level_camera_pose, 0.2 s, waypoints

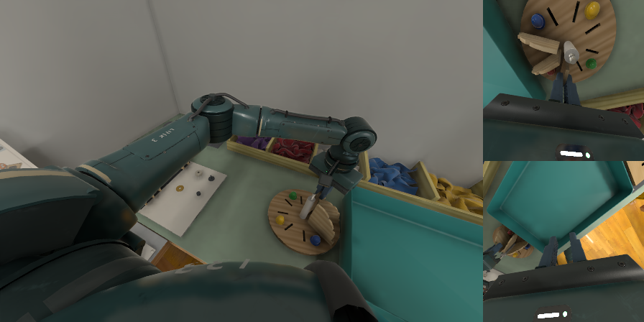R 466 225 59, -1 100 -1, 56 0 -83, 24. L 239 400 287, 0 100 0, -55 0 84, 4. Base. Head 26 43. Camera 1326, 0 68 73, 100 0 0
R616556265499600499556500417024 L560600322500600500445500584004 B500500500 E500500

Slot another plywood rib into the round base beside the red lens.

R617556265 L560601322500600500445500584000 E500499
